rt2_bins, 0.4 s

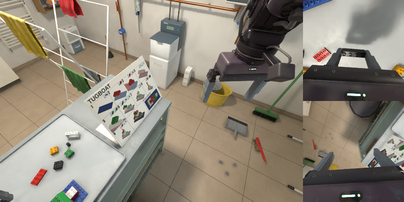R 387 -216 425, 0 0 -100, 0 100 0, 110. L 215 560 63, 1 0 -100, -55 84 0, 62. Base. Camera 133 0 703, 66 -3 -75, -4 -100 0

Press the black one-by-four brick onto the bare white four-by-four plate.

0 128 127 128 128 128 128 0 101 72 142 129 128 26 133 128 128 128
